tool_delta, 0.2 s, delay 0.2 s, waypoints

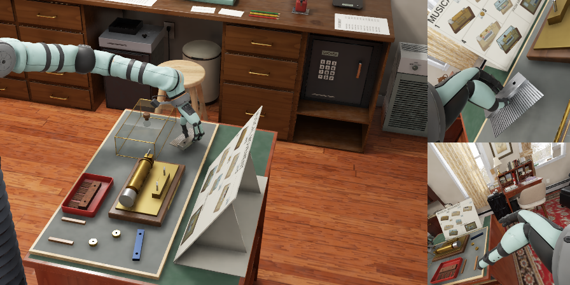R -531 815 825, 50 41 76, 80 10 -59, 81, tips 13 -10 103, 18 89 104, 3 90 105. L -40 1029 1461, 0 100 0, -81 0 59, 19, tips 13 -24 104, 17 -55 105, 3 -56 105. Base. Camera 1894, 2 58 81, 100 -4 0

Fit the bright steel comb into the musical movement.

R500499500501500500500 L538484450500500500486t502480493i500512496m500507497 B500500500
